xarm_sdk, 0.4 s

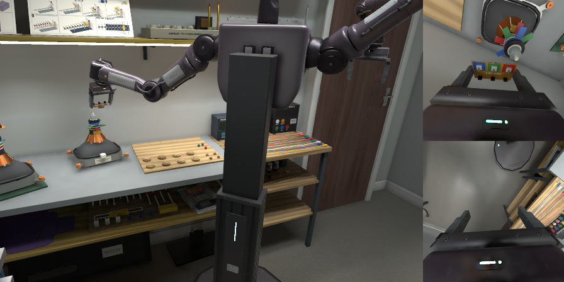R 286 -360 506, 0 0 -100, 19 98 0, 110. L 126 844 293, 15 35 -93, -92 39 -1, 89. Base. Camera -1006 -219 661, 87 34 -36, 38 -93 3
right.set_servo_cartesian([285.8, -360.2, 505.7, 179.9, 0.2, 168.9])
right.set_gripper_position(850)
left.set_servo_cartesian([125.9, 844.3, 293.1, -179.6, 22.3, -112.9])
left.set_gripper_position(685)
base.move(0.0, 0.0, 0.0)

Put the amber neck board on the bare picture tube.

right.set_servo_cartesian([285.8, -360.4, 505.7, 180.0, 0.2, 168.9])
left.set_servo_cartesian([75.2, 850.1, 289.1, -180.1, 22.4, -120.4])
left.set_gripper_position(609)
base.move(0.1, -0.1, 0.0)
